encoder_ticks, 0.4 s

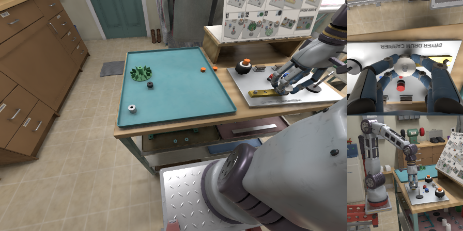R joints 45 -2 125 0 57 -131, 571 -259 42, 0 0 -100, 7 100 0, 22, tips 19 -19 145, 18 19 145, -18 19 145, -18 -20 145. Torso joints 156. Base. Camera 318 179 317, 57 -9 -81, -16 -99 0
2565,2024,3467,2047,2700,555,22,19,-19,145,18,19,145,-18,19,145,-18,-20,145,156,0,0,2048

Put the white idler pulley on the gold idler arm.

2565,2024,3466,2048,2701,554,25,19,-20,145,18,21,145,-18,21,145,-18,-22,146,156,0,0,2048
